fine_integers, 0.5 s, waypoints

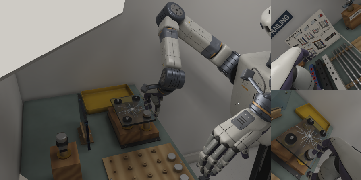R 451 -180 957, 0 0 -100, 16 -99 0, 45, tips 15 17 124, 24 77 125, 6 77 125, -10 41 66, -22 39 60. L 460 306 1137, 0 0 -100, -100 0 0, 96, tips 15 12 123, 21 -106 124, 4 -106 125, -13 -107 122, -28 -104 102. Base. Camera 798 692 1596, -26 -83 -50, -96 30 0
45101,-18011,95717,-31291,-2485,18,4492,1497,1695,12418,2420,7689,12506,645,7684,12474,-999,4053,6594,-2153,3901,5954,45950,30558,113685,22210,-22209,17,9600,1510,1198,12309,2108,-10566,12423,399,-10620,12530,-1252,-10688,12155,-2813,-10438,10221,0,0,0

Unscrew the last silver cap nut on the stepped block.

45974,-22069,94716,-31392,1776,86,4500,1500,1673,12418,2418,7702,12506,642,7690,12470,-1001,4053,6608,-2093,3908,5890,45956,30564,113691,22207,-22210,7,9600,1510,1197,12309,2108,-10566,12423,399,-10620,12530,-1252,-10689,12155,-2813,-10439,10221,0,14,0
